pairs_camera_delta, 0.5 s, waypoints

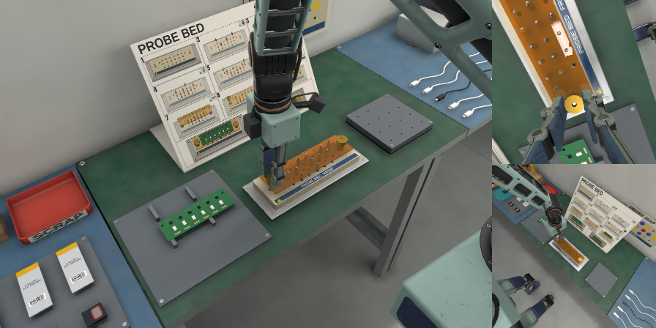R 55 19 826, 5 68 73, 43 64 -63, 23. Base. Camera 690, -5 -69 -72

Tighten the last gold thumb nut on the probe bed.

position x=-1 y=+1 z=-2 rotation rx=-0.1 ry=-0.4 rz=-0.4 grip=+11 | base forward=+0 left=+0 turn_left=+0.0
